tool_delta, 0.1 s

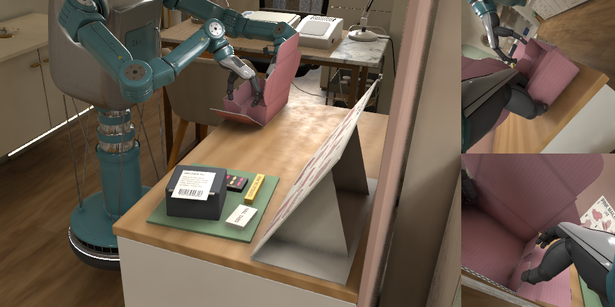R 44 584 1462, 0 100 0, 86 -1 -51, 69, tips 15 5 124, 22 89 125, 4 89 125. L 169 639 1639, 18 96 -20, 46 10 88, 6, tips 18 -34 124, 21 -55 125, 3 -55 125. Base. Camera 1486, 0 47 88, 100 -1 0

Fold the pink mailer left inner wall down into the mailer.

R499499508500500498482t500505500i500494500m500495500 L500499500500489500494t501495498i500503500m500502499 B500500500
